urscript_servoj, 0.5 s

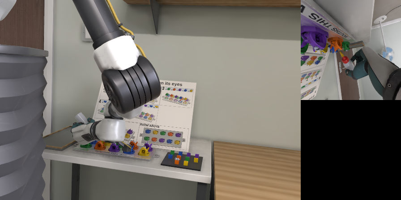R joints -22 28 97 122 -27 121, 398 -248 95, 95 11 28, 12 70 -70, 14, tips 15 26 124, 15 66 126, 7 45 62, -10 42 56, -22 42 51. Torso joints 461. Base. Camera -623 -263 336, 97 -21 -13, -21 -98 6
servoj([-0.3865, 0.4961, 1.7013, 2.1249, -0.4787, 2.1102])
rq_move(218)
set_thumb([0.015, 0.026, 0.124])
set_index([0.015, 0.066, 0.126])
set_middle([0.007, 0.045, 0.062])
set_ring([-0.010, 0.042, 0.056])
set_little([-0.022, 0.042, 0.051])
set_torso([0.461])
set_base([0.000, 0.000, 0.0000])

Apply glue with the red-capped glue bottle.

servoj([-0.3755, 0.4877, 1.6688, 2.1489, -0.4965, 2.0734])
rq_move(255)
set_thumb([0.016, 0.038, 0.122])
set_index([0.016, 0.056, 0.123])
set_ring([-0.010, 0.042, 0.057])
set_little([-0.021, 0.042, 0.050])
set_base([0.000, 0.000, 0.0001])
